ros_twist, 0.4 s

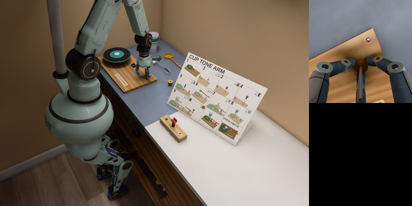R 348 83 853, 4 -1 -100, -83 -55 -3, 25, tips 0 -20 147, 18 10 147, -17 11 146. Base. Camera -255 -906 1716, 41 60 -69, 84 -54 3

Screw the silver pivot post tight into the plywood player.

twist: {linear: {x: 0.001, y: 0.000, z: 0.001}, angular: {x: 0.00, y: 0.00, z: 0.00}}
gripper: {position: 0.031}
thumb: {thumb_x: 0.000, thumb_y: -0.005, thumb_z: 0.001}
index: {index_x: 0.003, index_y: 0.002, index_z: 0.001}
middle: {middle_x: -0.003, middle_y: 0.002, middle_z: 0.001}
cmd_vel: {linear: {x: 0.000, y: 0.000}, angular: {z: 0.000}}
